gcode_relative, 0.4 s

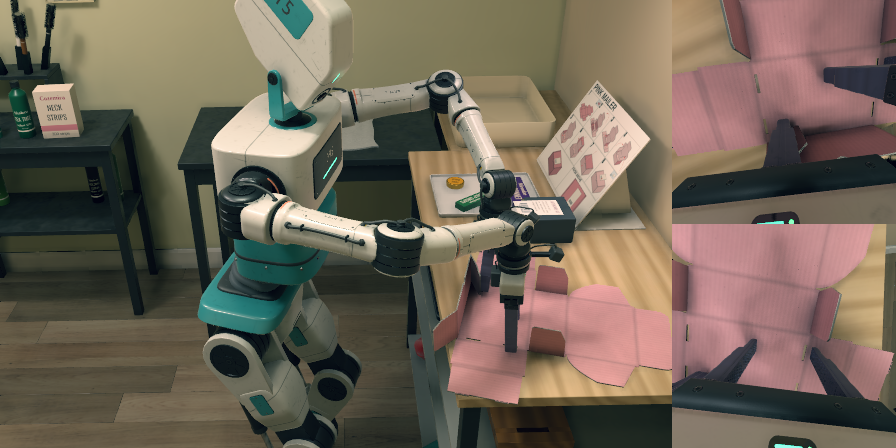R 568 -59 16, 9 0 -100, 2 -100 0, 100. L 491 84 20, -3 -10 -99, 1 -99 10, 0. Base. Camera 563 -1318 1031, -25 82 -52, 96 28 -3

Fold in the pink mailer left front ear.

T1 G91 G1 X0.0 Y0.0 Z0.0 A0.0 B0.0 C0.0 S100.1
T2 G91 G1 X6.3 Y-8.9 Z-1.4 A0.2 B-0.7 C0.0 S0.0
